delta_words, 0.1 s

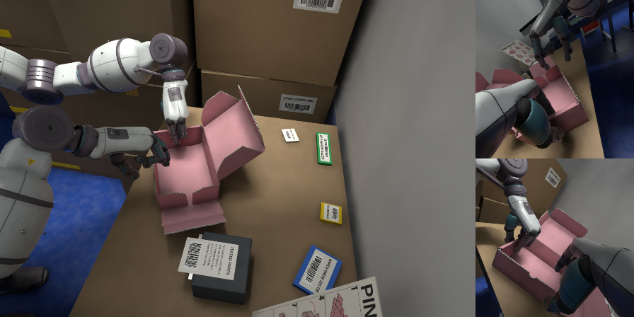R -189 565 477, 20 98 9, 91 -22 36, 37, tips 22 18 153, 22 97 155, 8 54 92. L -151 630 648, 2 100 -7, -31 7 95, 2, tips 22 -36 153, 25 -62 154, 9 -55 80. Base. Camera 1415, 4 74 67, 100 -5 0

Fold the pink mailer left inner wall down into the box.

R right 1 down 1 near 2 tipaway 0 open 2t500499500i500501500m501500500 L down 2 tipaway 0 close 2t501495499i501505498m500500502 B500500500
